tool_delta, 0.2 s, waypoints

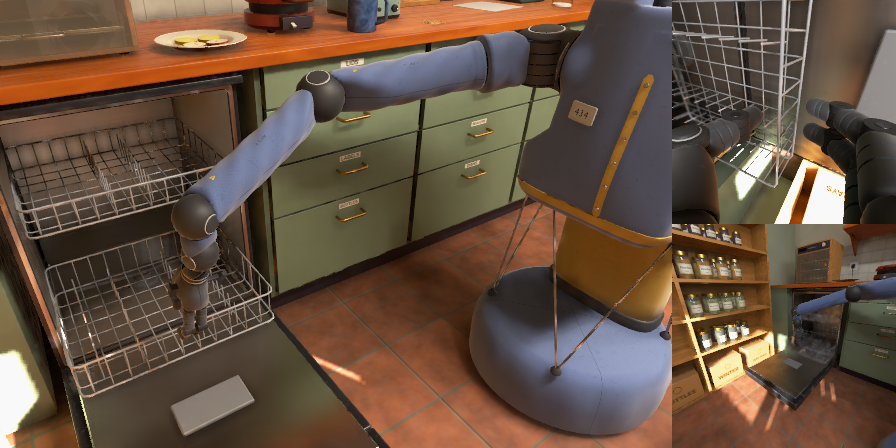R -369 817 906, -35 90 27, 49 42 -76, 46, tips 0 -35 176, 15 33 178, -15 33 178. Camera 1171, 0 52 85, 100 -1 0

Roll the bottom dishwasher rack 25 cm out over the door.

R494501459500501500501t500500500i500500499m500500500
